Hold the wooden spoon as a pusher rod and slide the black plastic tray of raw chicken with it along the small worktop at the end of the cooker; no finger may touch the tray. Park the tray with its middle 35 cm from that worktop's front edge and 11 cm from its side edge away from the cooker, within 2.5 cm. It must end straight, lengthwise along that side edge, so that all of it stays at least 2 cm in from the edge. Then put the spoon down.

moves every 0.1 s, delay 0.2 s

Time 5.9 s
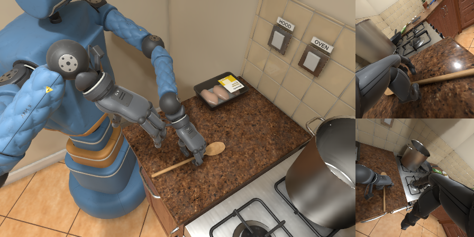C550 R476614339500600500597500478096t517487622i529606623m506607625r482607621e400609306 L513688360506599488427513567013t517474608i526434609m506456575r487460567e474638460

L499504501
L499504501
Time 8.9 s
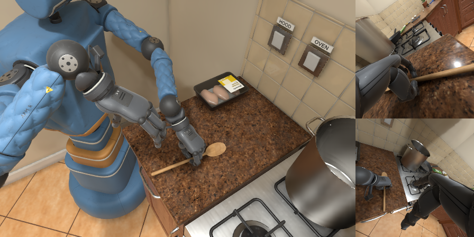C550 R476614339500600500597500478096t517487622i529606623m506607625r482607621e400609306 L513690360506599488427513567000t517465607i525446609m506456568r487460560e473639460

L499479501m500500497
L499481502m500499498r500499499
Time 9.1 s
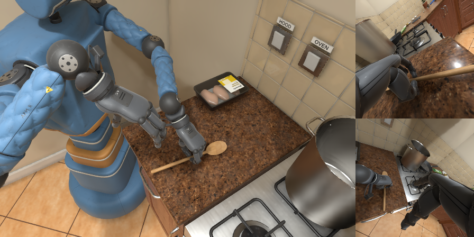C550 R476614339500600500597500478096t517487622i529606623m506607625r482607621e399609306 L513687360506599488427513567000t516465607i525446609m506456566r487459558e474638460

L498485502
L498489502
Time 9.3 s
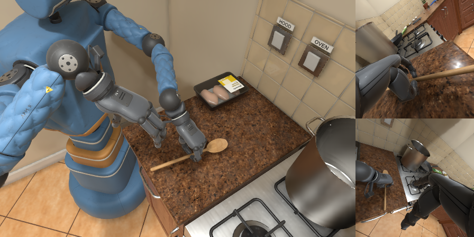C550 R476614339500600500597500478096t517487622i529606623m506607625r482607621e399609306 L513682360506599488427513567000t516465607i525446609m506456565r487459557e475636460

L499494501
hold
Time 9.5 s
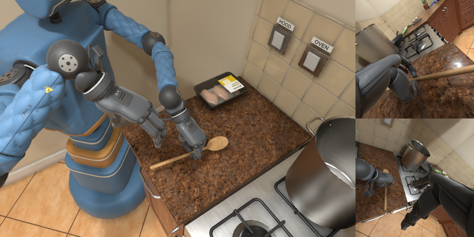C550 R476614339500600500597500478096t517487622i529606623m506607625r482607621e399609306 L513680361506599488427513567000t516465607i525446609m506455564r487458557e475634461

hold
hold
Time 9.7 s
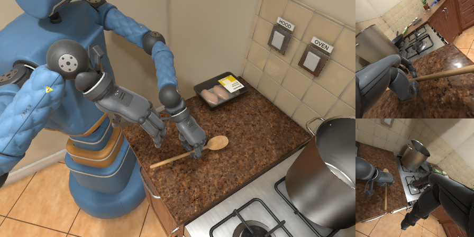C550 R476614339500600500597500478096t517487622i529606623m506607625r482607621e399609306 L513679360506599488427513567000t516465607i525446609m506455564r487458557e475634461

hold
hold
L498499502
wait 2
L501491506501501500500
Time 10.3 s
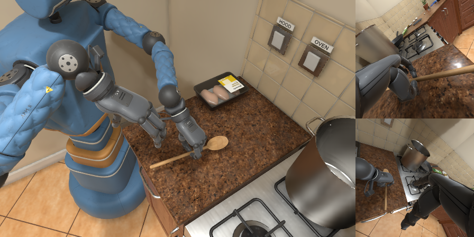C550 R476614339500600500597500478096t517487622i529606623m506607625r482607621e399609306 L513679360506599488427513567000t516465607i525446609m506455564r487458557e475634460

L505483511502501499500
L511478520506502496500
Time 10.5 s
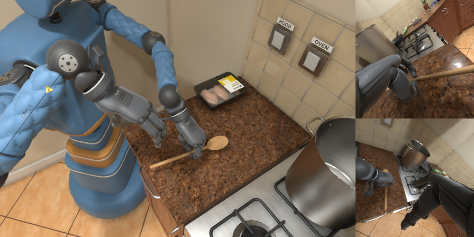C550 R476614339500600500597500478096t517487622i529606623m506607625r482607621e399609306 L513679361506599488427513567000t516465607i525446609m506455564r487458557e475634461

L517479529510504494500e509483513
L520480535512506493500e511481516
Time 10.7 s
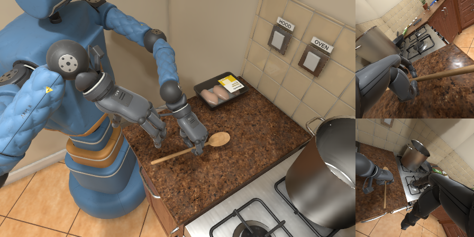C550 R476614339500600500597500478096t517487622i529606623m506607625r482607621e399609306 L515675364508599490428512568000t516465607i525446609m506455564r487458557e476632462

L522481539514507492500e510482519
L523482540515507492500e508484519
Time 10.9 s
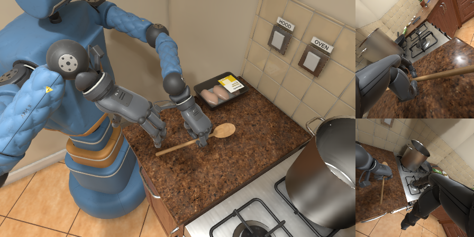C550 R476614339500600500597500478096t517487622i529606623m506607625r482607621e399609306 L519671371512599498431510572000t516465607i525446609m506455564r487458557e479629465

L523482540515507491500e508484517
L522482540514507490500e508485519
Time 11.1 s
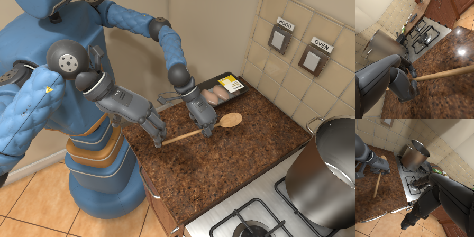C550 R476614339500600500597500478096t517487622i529606623m506607625r482607621e399609306 L525667379519598508436506576000t516465607i525446609m506455564r487458557e482624470

L521482540514507489500e507485522
L521482540515507488500
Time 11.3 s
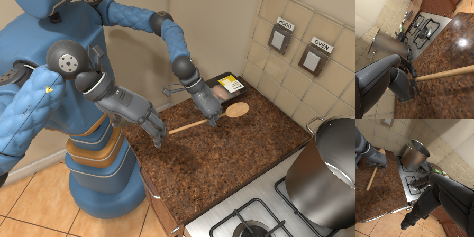C550 R476614339500600500597500478096t517487622i529606623m506607625r482607621e399609306 L530663388527595518440502580000t516465607i525446609m506455564r487458557e484621474

L522483540515507487500t504490496i499513491r500499500
L525483538514508486500
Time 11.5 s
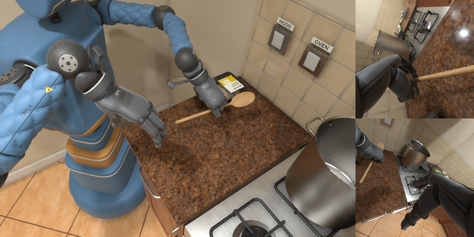C550 R476614339500600500597500478096t517487622i529606623m506607625r482607621e399609306 L535659397536590526445498583000t516465607i525446609m506455564r487458557e485617480

L526484538514508486500
L528485536515508485500
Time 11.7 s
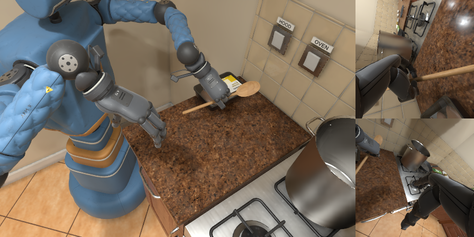C550 R476614339500600500597500478096t517487622i529606623m506607625r482607621e399609306 L541656406547582533449494586000t517465607i525446609m506455564r486457557e487614485

L530485534514508484500e502491518
L531487532513508483500e501491519
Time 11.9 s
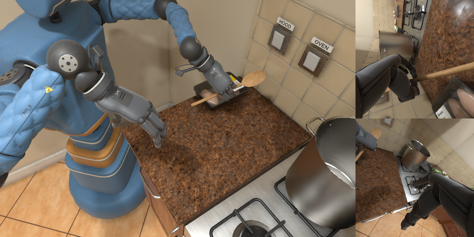C550 R476614339500600500597500478096t517487622i529606623m506607625r482607621e399609306 L548652414558572538454490588000t517466607i525446609m506455564r486457557e488612491

L532488531513508482500e501496519
L532490530512509482500
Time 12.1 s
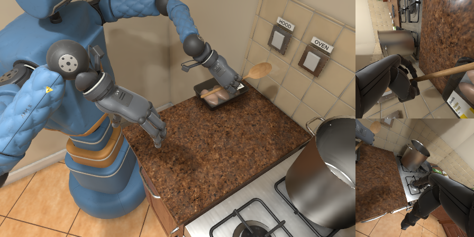C550 R476614339500600500597500478096t517487622i529606623m506607625r482607621e399609306 L555649421569560542458486590000t517466607i525446609m506455564r486457557e488610495

L532491529511509482500
L531493530511508481500
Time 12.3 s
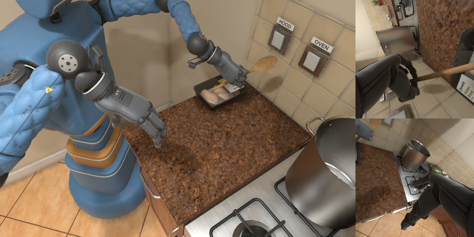C550 R476614339500600500597500478096t517487622i529606623m506607625r482607621e399609306 L563646428579545542462482591000t517466607i525446609m506455564r486457557e488609500

L528495531510508481500
L525499530508508482500
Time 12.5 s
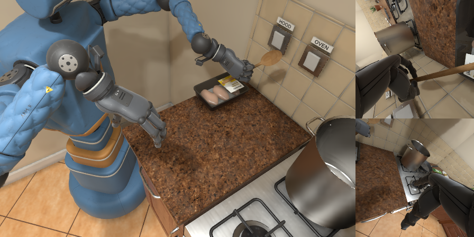C550 R476614339500600500597500478096t517487622i529606623m506607625r482607621e399609306 L571644434587530540465480592000t517466607i525446609m506455564r486457557e489610505

L522502527507507484500
L515506519505505489500
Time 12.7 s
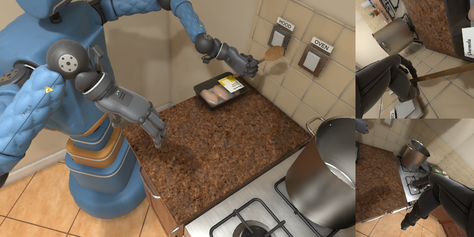C550 R476614339500600500597500478096t517487622i529606623m506607625r482607621e399609306 L577643440592515536468478592000t517466607i525446609m506455564r486457557e489612510

L507509511502503494500e500511505
L502506505501501497500
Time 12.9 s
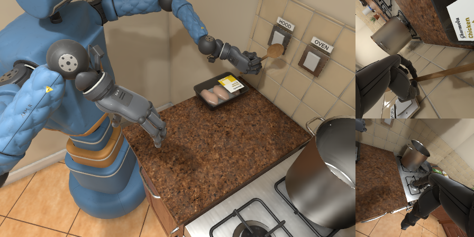C550 R476614339500600500597500478096t517487622i529606623m506607625r482607621e399609306 L582643445595503532470477592000t517466607i525446609m506455564r486457557e489615515

hold
hold
